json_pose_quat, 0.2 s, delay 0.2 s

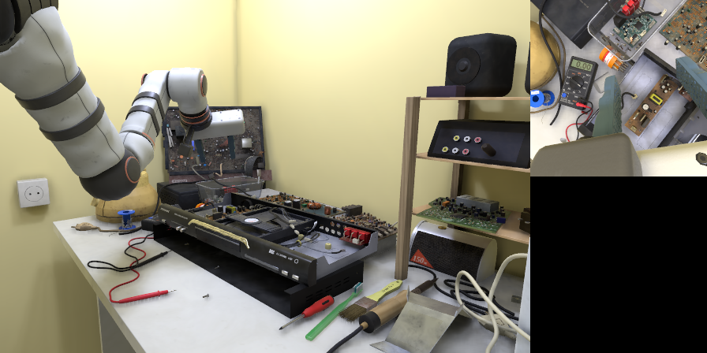R 561 -251 936, 63 5 -78, 22 -97 11, 60. Camera -353 -533 1070, 97 14 -19, 15 -99 0
{"arm": {"position": [0.561, -0.251, 0.936], "rotation": [0.016, 0.934, 0.125, 0.335], "gripper": 0.060}}

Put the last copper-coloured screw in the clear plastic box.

{"done": true}
